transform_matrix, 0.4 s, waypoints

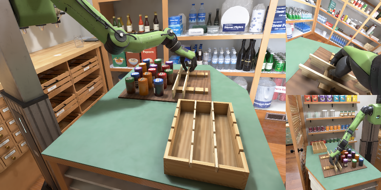R 535 -544 950, 14 -1 -99, 32 -95 6, 8, tips 15 34 124, 24 58 126, 6 57 126, -10 40 66. Base. Camera -354 -925 1293, 69 56 -46, 60 -80 -8
matrix: 0.937 0.319 0.144 0.535 0.324 -0.946 -0.014 -0.544 0.132 0.060 -0.989 0.950; gripper: 0.008; thumb: 0.015 0.034 0.124; index: 0.024 0.058 0.126; middle: 0.006 0.057 0.126; ring: -0.010 0.040 0.066
base: 0.000 0.000 0.000

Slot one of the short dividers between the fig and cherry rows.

gripper: 0.000; thumb: 0.015 0.041 0.124; index: 0.024 0.051 0.126; middle: 0.006 0.052 0.126
